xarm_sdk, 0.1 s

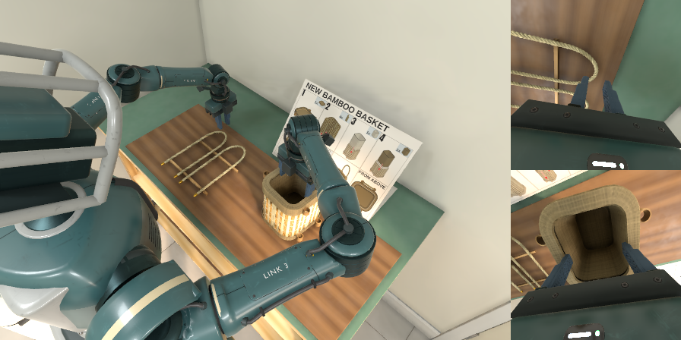R 522 -99 189, 2 0 -100, -8 -100 0, 92. L 606 323 79, 0 -1 -100, 100 0 0, 27. Base. Camera 75 -399 901, 43 45 -78, 72 -70 0
right.set_servo_cartesian([522.2, -98.6, 188.9, -180.0, -0.9, -4.4])
right.set_gripper_position(708)
left.set_servo_cartesian([605.8, 322.6, 78.8, 179.9, 0.4, 90.3])
left.set_gripper_position(211)
base.move(0.0, 0.0, 0.0)

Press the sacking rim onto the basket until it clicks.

right.set_servo_cartesian([522.1, -98.6, 187.5, -179.9, -1.0, -4.4])
right.set_gripper_position(740)
left.set_servo_cartesian([605.8, 322.3, 78.7, 179.9, 0.4, 90.3])
base.move(0.0, -0.1, 0.0)
